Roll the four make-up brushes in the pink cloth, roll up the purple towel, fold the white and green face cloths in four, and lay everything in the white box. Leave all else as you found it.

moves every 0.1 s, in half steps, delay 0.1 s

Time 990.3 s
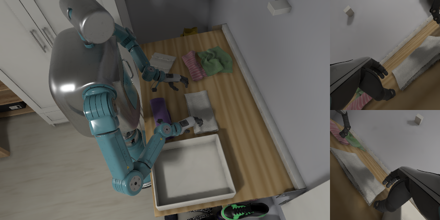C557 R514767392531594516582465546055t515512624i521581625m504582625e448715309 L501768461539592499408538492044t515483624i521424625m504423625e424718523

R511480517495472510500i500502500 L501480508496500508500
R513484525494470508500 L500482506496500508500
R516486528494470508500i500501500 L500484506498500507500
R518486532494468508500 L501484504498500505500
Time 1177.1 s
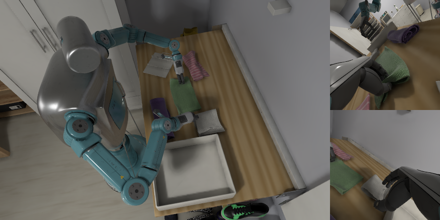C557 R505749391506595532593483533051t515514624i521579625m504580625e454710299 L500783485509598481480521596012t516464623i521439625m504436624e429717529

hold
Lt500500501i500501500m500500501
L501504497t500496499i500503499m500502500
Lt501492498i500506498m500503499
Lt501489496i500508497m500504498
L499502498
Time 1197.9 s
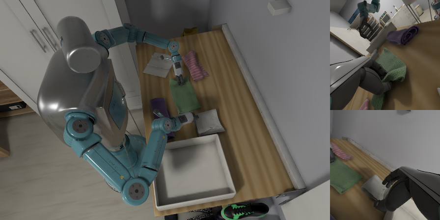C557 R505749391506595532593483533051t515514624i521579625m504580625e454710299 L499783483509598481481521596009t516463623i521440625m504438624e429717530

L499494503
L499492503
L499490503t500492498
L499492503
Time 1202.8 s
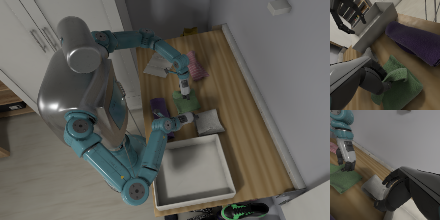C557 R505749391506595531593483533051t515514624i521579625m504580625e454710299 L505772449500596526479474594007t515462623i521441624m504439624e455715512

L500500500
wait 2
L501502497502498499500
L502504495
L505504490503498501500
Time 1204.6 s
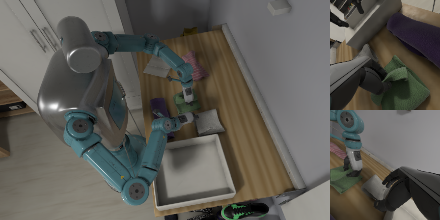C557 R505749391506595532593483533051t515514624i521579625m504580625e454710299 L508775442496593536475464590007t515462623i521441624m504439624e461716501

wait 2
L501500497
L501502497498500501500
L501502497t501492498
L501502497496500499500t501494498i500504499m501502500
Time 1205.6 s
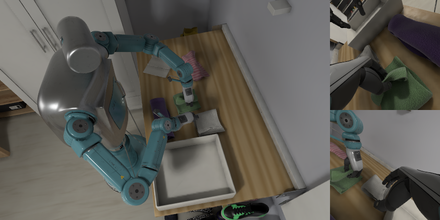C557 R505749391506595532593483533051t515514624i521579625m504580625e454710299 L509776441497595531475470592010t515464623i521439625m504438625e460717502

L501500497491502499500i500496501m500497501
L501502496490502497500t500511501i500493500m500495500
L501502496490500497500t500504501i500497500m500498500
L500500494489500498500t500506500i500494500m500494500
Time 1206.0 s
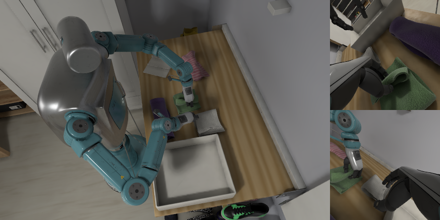C557 R505749391506595532593483533051t515514624i521579625m504580625e454710299 L509776440499597525475475594025t515474624i521433625m504434625e458718504

L501498496489500498500t500501500i500498500m500498500
L501500496489500498500t500505500i500495500m500494500
L501500496489500498500t500502500i500498500m500498500
L502500495486502497500t500506500i500494500m500494500
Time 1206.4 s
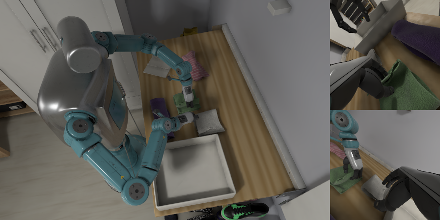C557 R505749391506595532593483533051t515514624i521579625m504580625e454710299 L509776438500599517475484595033t515477624i521429625m504429625e456720505

L502500495483502495500t500502500i500498500m500498500
L501500496479500495500t500507500i500494500m500494500
L501500496479500495500t500502500i500499500m500498500
L500500494482502496500t500506500i500495500m500495500
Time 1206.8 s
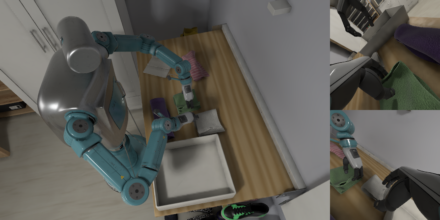C557 R505749391506595532593483533051t515514624i521579625m504580625e454710299 L509776437504600504475498597043t515482624i521424625m504424625e453722508

L501500491483502495500t500502500i500498500m500499500
L502500489483500495500t500505500i500495500m500496500
L502500487484500497500t500502500i500498500m500498500
L501498485487500498500t500503500i500497500m500497500
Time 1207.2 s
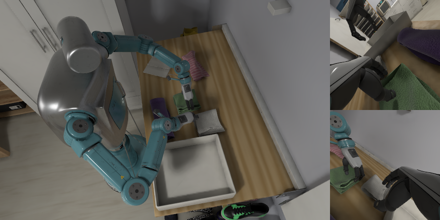C557 R505749391506595532593483533051t515514624i521579625m504580625e454710299 L510776434507599492476510597051t515486624i521420625m504420625e450724509

L503498484489500498500m500498500
L503498486490500497500
L502500489493502498500
hold
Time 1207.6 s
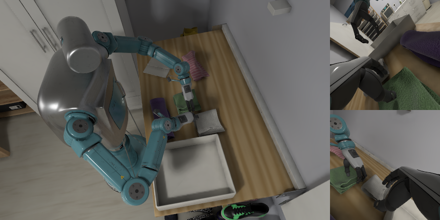C557 R505749391506595531593483533051t515514624i521579625m504580625e454710299 L510776431509598485476517596054t515487624i521419625m504418625e449725508

hold
hold
L498496507497500499500
L498490513t500499500i500501500
L498484524495500498500m500501500e489488523
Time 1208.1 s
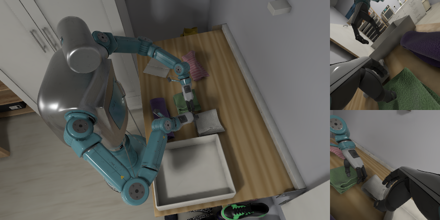C557 R505749391506595532593483533051t515514624i521579625m504580625e454710299 L510775432509598483477518596054t515487624i521419625m504418625e449725509

L498482530492500496500t500498500i500502500m500502500
L495484534490500497500t501496500i500502500
L493486534489500498500t500498500i500502500m500502500
L496490536489500498500t500497500i500502500
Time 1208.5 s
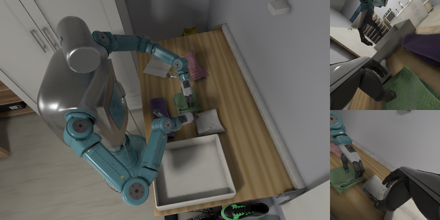C557 R505749391506595532593483533051t515514624i521579625m504580625e454710299 L510772438511597478477524594049t515485624i521421625m504420625e444723515

L496494537489500498500t500493499i500505499m500503499
L493500539489502498500t500499500i500501500m500501500
L490502542488502496500t500495500i500504500m500503500
L490502544486500497500t500501500i500500501m500500501
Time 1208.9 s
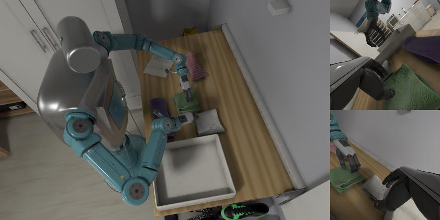C557 R505750391506595532593483533051t515514624i521579625m504580625e454710299 L508770445513594470479532592043t515481624i521424625m504422625e439724519

L489504546484500497500t500496500i500503500m500501500
L489506546484502497500t500501500i500501500m500502500
L488508543486502497500m500503500
L489508536486500497500
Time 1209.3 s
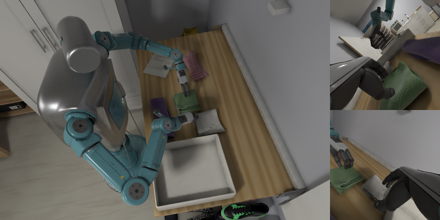C557 R505749391506595532593483533051t515514624i521579625m504580625e454710299 L506771454515590460480543588039t515479624i521426625m504424625e432725522

L491510529488500496500
L496512518490500497500
L498516511493502498500
L499524504494502500500
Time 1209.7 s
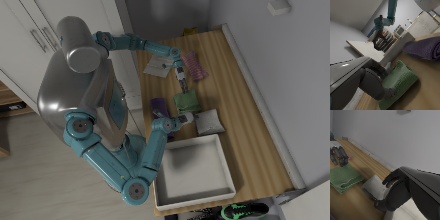C557 R505749391506595532593483533051t515514624i521579625m504580625e454710299 L505773459518586452481550584040t515481624i521426625m504426626e429728521

L499532503496500499500
L499534503497500499500e502512489
L498528501
L500514500
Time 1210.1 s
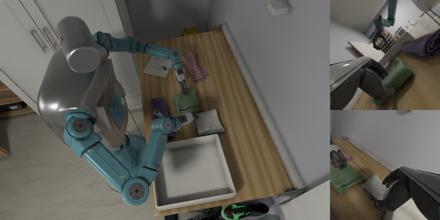C557 R505750391506595531593483533051t515514624i521579625m504580625e454710299 L504779460518584450482553583040t515481624i521426625m504426626e429731519

hold
hold
L502502499503500501500t500499500i500501500m500501500
L501504497t501495499i500504499m500503499
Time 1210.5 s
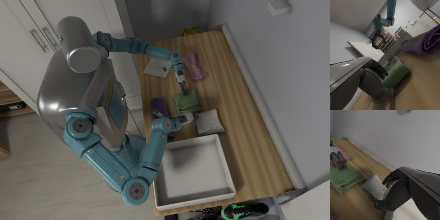C557 R505749391506595532593483533051t515514624i521579625m504580625e454710299 L504780460518585450482553583039t515480624i521426625m504426626e430731518

L501504497505498502500t501491499i500507499m500504499
L501504496508498504500
L503502497507500502500t500491498i500506499m500504499
L503502497504500501500t500491498i500506499m500504499
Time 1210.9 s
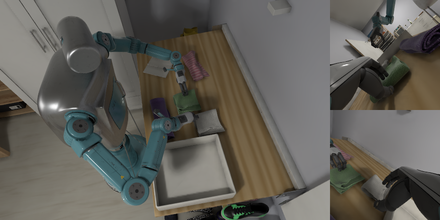C557 R505749391506595531593483533051t515514624i521579625m504580625e454710299 L505781459516587454481549585025t516471623i521433624m504430624e430730519

L501502497503500501500m500504499
L501502497i500504500m500503500
L501502497t500496499i500504499m500503500
L501502496497500499500m500503500
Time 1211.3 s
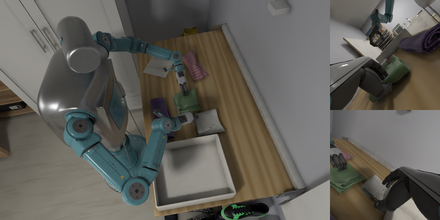C557 R505749391506595531593483533051t515514624i521579625m504580625e454710299 L505782459516588455481547586016t516466622i521436624m504434624e431730519

L501502496495500498500t500496500i500505499m500503500
L501504496493500498500t500496500
L501504496493500498500t500496500m500502500
L499502498494500500500t500495499i500505499m500503500
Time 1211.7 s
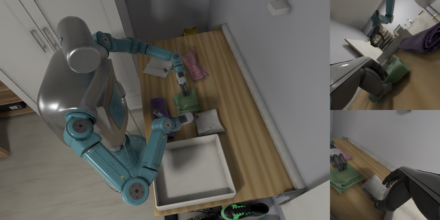C557 R505749391506595531593483533051t515514624i521579625m504580625e454710299 L505782458517586452481551584012t516464622i521438624m504436624e431731517

Lt500494499i500505499m500503500
Li500505499m500503499
Li500506499m500503499
Lt500494498m500504499
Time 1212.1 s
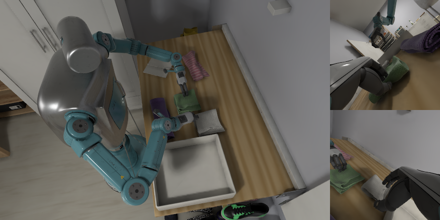C557 R505749391506595532593483533051t515514624i521579625m504580625e454710299 L505782458517585450481553583008t517463622i521440625m504439624e430732517

hold
Lt499493498i499506498
Lm500503499
hold
Li500507498
Lm500503499
Lt500493498
hold
Lm500504499
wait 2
L500498500
L500494500i500507498
L500494500
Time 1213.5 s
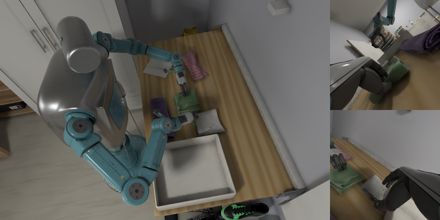C557 R505749391506595532593483533051t515514624i521579625m504580625e454710299 L505781458517585450481552583007t517463623i521440625m504440625e430732517

hold
Lt499492498
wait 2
R501498497500498500500 L501492496502500499500i499508498m500504499
R504496492500496500500 L501482491504500501500t499492497
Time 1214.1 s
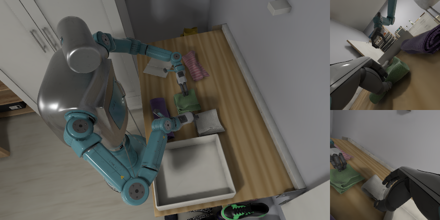C557 R505749391506595532593483533051t515514624i521579625m504580625e454710299 L505780458517585450481552583007t517462623i521440625m504440625e430731518

R503494486500494500500 L503472486509500501500
R505492483500492500500 L507464483511500502500t500491497m500504498
R507490483500490500500 L506462481511500502500
R508492480500490500500 L506460481511500502500
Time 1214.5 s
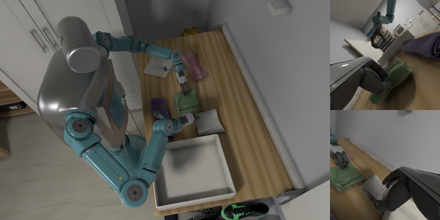C557 R506748388505595532591483538051t515514624i521579625m504580625e453707296 L506774455516589457480546587007t517463623i520441625m504442625e432727520

R506492481500490500500 L505462479510500503500e517472513
R506490481500490500500 L505462479509500501500
R506490481500490500500 L505462479509500501500
R506492481500492500500 L507462478511500502500
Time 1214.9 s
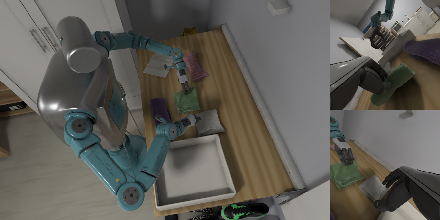C557 R507746384502595532588483545051t515514624i521579625m504580625e451703293 L507766450515592464480539590007t517463623i520441625m504442625e436722522

R506492481500492500500 L506462476510500503500
R506492481501490502500 L506462475510500503500
R506490481501490502500 L506462476510498503500
R506490481500490500500 L506462476510500503500
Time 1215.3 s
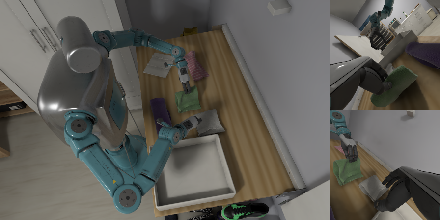C557 R508744381500595532585483550051t515514624i521579625m504580625e450700290 L508759446513594470479532592007t517463623i520442625m504442624e441718522

R508490480500490500500 L505464479509500501500
R508490480500490500500 L506464481507500502500i500507498
R507490478500490500500 L507460485505496502500
R506488476500488500500 L508458487505494502500t500490497
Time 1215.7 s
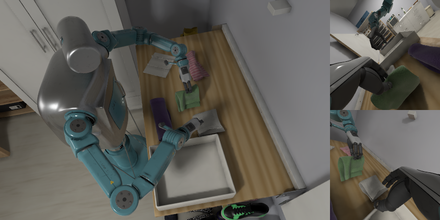C557 R510742376497595532581483556051t515514624i521579625m504580625e448697288 L510751442512596476477526594007t517463623i520442625m504442624e446715521

R510488473500486500500 L510456488504488501500
R510486473500486500500 L512454487504480501500i500507497
R510486473500486500500 L514454491504474501500m501504499
R508488474500488500500e499488496 L514456493503470501500t500489496
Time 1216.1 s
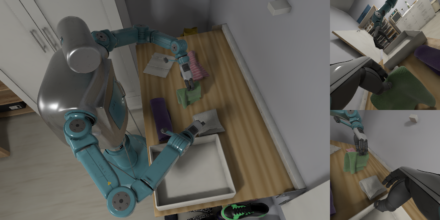C557 R511740371495595532576483563051t515514624i521579625m504580625e447695287 L512742440513597480468523592007t516464624i521442625m504442624e449711520

R507490478500490500500 L515464495503470501500e511478502
R507490483500490500500 L515472495501470502500
R506494487500492500500 L516480496500472500500
R503496490500494500500 L516486496500472500500
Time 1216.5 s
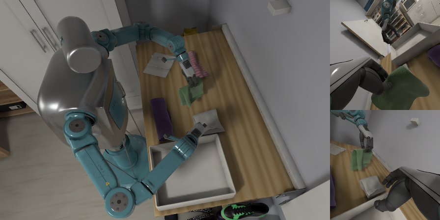C557 R513737367492595532570483569051t515514624i521579625m504580625e447693286 L515735439516598485448521583006t516464624i521442625m504442625e451708520

R502496493500496500500 L516486496500472500500
R503496490500496500500 L516486498500472500500
R503496490500496500500 L516488498500472500500
R504496492500496500500 L518488498498472501500
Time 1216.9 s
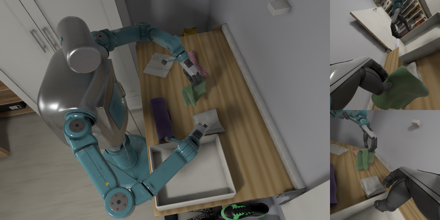C557 R513737365491595531568483571051t515514624i521579625m504580625e447693286 L519733439518598489433521571006t515463623i521442625m505442625e453708518

R502496493 L518490498498472501500
R502496493500496500500 L518490498500472500500
R502496493 L518490498500472500500
R502498495500496500500 L518490498499470498500
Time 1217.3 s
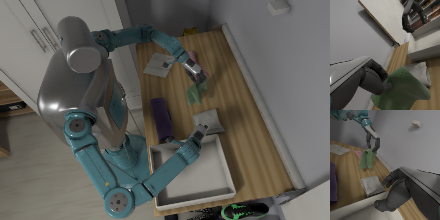C557 R514736363490595531566483573051t515514624i521579625m504580625e447693286 L523731438520598492420521556006t515463623i521442624m505442625e456709514

R502498495 L519492500499470498500
R502498495 L521492499498470501500
R502498495500498500500 L522494501498470501500
R502498495 L522494501497468499500
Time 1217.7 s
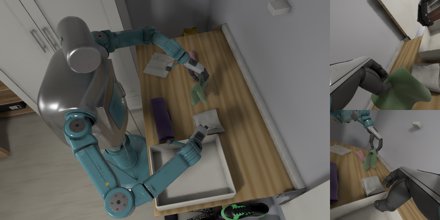C557 R514735362490595531565483574051t515514624i521579625m504580625e447694287 L527729438521598495410522537006t514463623i521442624m505442625e460710509

R501498497500496500500 L522494501499468498500
R501498497 L523494500499468498500
R501498496 L523494500499468498500
L523496500497468499500e520494467
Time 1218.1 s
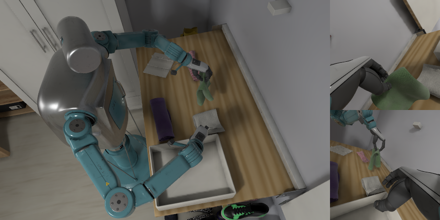C557 R515735362489595531564483575051t515514624i521579625m504580625e447694287 L532728439523597499404523515006t514463623i521442624m505442625e463711503

R501498497500498500500 L524496502497466499500
L524496502497466499500
R499500498 L524498502499466498500
R499500498 L524498502499466498500
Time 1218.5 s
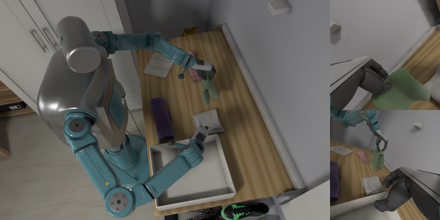C557 R515735361489595531563483576051t515514624i521579625m504580625e447694287 L537727439523597503403523491006t513463623i521442624m505442625e467710495

L520498503499472498500
L516500503499480498500
L509500501499488498500
hold
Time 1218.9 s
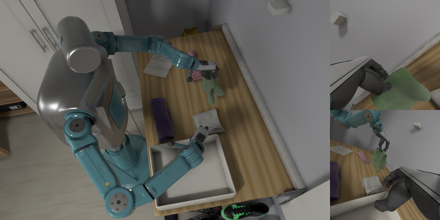C557 R515735361489595531563483576051t515514624i521579625m504580625e447694287 L541727440524597506407524473006t513463623i521442624m505442625e470709490

hold
hold
hold
hold
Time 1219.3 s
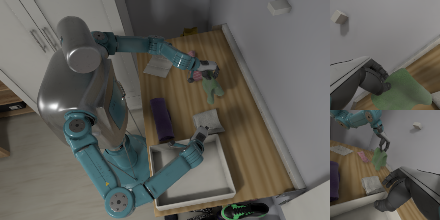C557 R515735361489595531563483576051t515514624i521579625m504580625e447694287 L541727440524597507407525473006t513463623i521442624m505442625e470709490

hold
hold
hold
hold
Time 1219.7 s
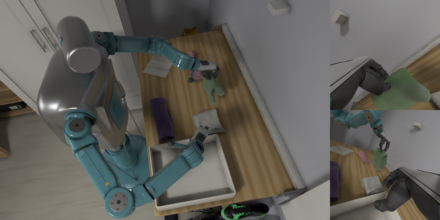C557 R515735361489595531563483576051t515514624i521579625m504580625e447694287 L541727440524597507407525473006t513463623i521442624m505442625e470709490

hold
hold
hold
hold
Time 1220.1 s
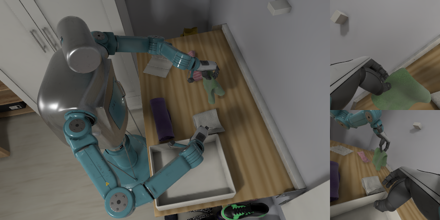C557 R515735361489595531563483576051t515514624i521579625m504580625e447694287 L541727440524597507407525473006t513463623i521442624m505442625e470709490

hold
hold
hold
hold
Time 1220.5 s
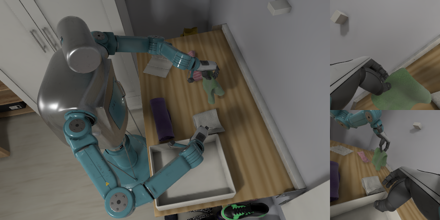C557 R515735361489595531563483576051t515514624i521579625m504580625e447694287 L541727440524597507407525473006t513463623i521442624m505442625e470709490

hold
hold
hold
hold
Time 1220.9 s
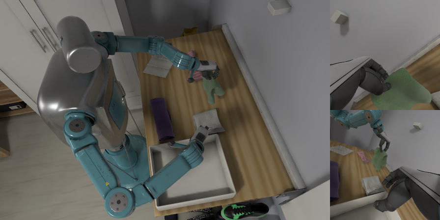C557 R515735361489595531563483576051t515514624i521579625m504580625e447694287 L541727440524597507407525473006t513463623i521442624m505442625e470709490

R500498500 L500498500
R500486500e496516508 L500486500e491514482
R498468501e493524515 L500468500e480522461
R497456499e493520522 L497456499e471516449
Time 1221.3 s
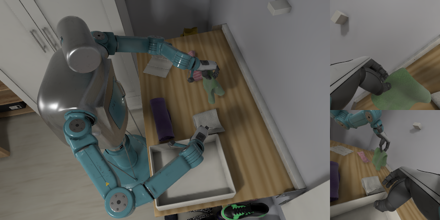C557 R515732361489595531563483576051t515514624i521579625m504580625e447696288 L541725440524597506407525473006t513463623i521442624m505442625e468712486

R499456498e494512525 L498456501e470506447
R502468499e497514527 L500468500e471508449
Re499524526 Le475518449
L502500499
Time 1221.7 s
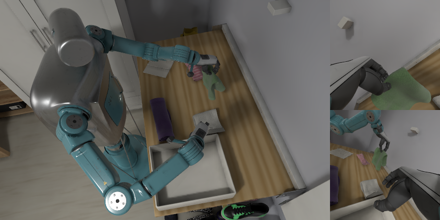C557 R515724361489594531563483576051t515514624i521579625m504580625e445699293 L541717440524597506407524473006t513463623i521442624m505442625e462714475

Le495512485
L501498502
hold
hold
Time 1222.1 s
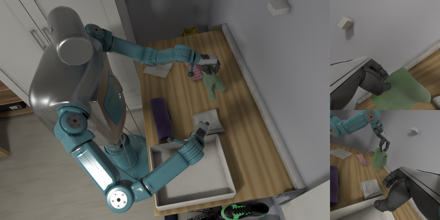C557 R515725361489595531563483576051t515514624i521579625m504580625e446700294 L541717440524597506407525473006t513463623i521442624m505442625e462715473

R500500500
hold
hold
B499498500
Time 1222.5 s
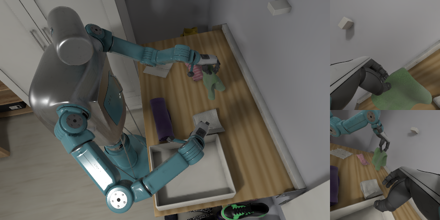C557 R515725361489595531563483576051t515514624i521579625m504580625e446700294 L541717440524597506407525473006t513463623i521442624m505442625e462715473

B496489498
B492475495
R498500494500500500500 B487461493
B483452491
